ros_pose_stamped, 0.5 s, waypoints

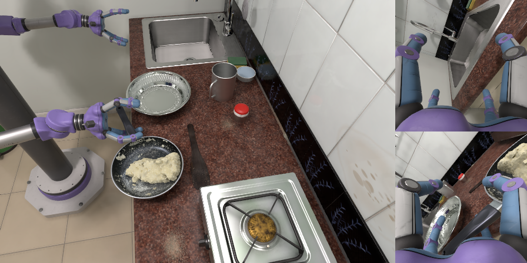R 569 -406 923, 99 -12 -9, -8 4 -100, 121, tips 0 -70 179, 78 0 179, -1 71 179, -79 0 179. L 617 284 905, 96 -21 -20, -27 -91 -32, 195, tips 0 110 179, 110 0 179, 0 -110 179, -110 0 179. Camera 581 -1064 1634, 20 59 -78, 95 -31 2
right_pose: {position: {x: 0.5692, y: -0.4063, z: 0.9234}, orientation: {x: -0.481, y: 0.559, z: -0.498, w: 0.456}}
right_gripper: {position: 0.1211}
right_thumb: {thumb_x: 0.0000, thumb_y: -0.0698, thumb_z: 0.1789}
right_index: {index_x: 0.0780, index_y: 0.0000, index_z: 0.1789}
right_middle: {middle_x: -0.0005, middle_y: 0.0709, middle_z: 0.1788}
right_ring: {ring_x: -0.0793, ring_y: -0.0002, ring_z: 0.1786}
left_pose: {position: {x: 0.6166, y: 0.2844, z: 0.9047}, orientation: {x: -0.746, y: 0.210, z: -0.631, w: 0.036}}
left_gripper: {position: 0.1954}
left_thumb: {thumb_x: 0.0000, thumb_y: 0.1098, thumb_z: 0.1788}
left_index: {index_x: 0.1099, index_y: 0.0000, index_z: 0.1788}
left_middle: {middle_x: 0.0000, middle_y: -0.1099, middle_z: 0.1788}
left_ring: {ring_x: -0.1099, ring_y: 0.0000, ring_z: 0.1788}

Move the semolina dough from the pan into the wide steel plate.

right_pose: {position: {x: 0.4891, y: -0.4277, z: 0.9345}, orientation: {x: -0.466, y: 0.580, z: -0.495, w: 0.449}}
right_gripper: {position: 0.1210}
right_thumb: {thumb_x: 0.0000, thumb_y: -0.0691, thumb_z: 0.1787}
right_index: {index_x: 0.0696, index_y: 0.0000, index_z: 0.1789}
right_middle: {middle_x: -0.0002, middle_y: 0.0701, middle_z: 0.1790}
right_ring: {ring_x: -0.0703, ring_y: -0.0002, ring_z: 0.1786}
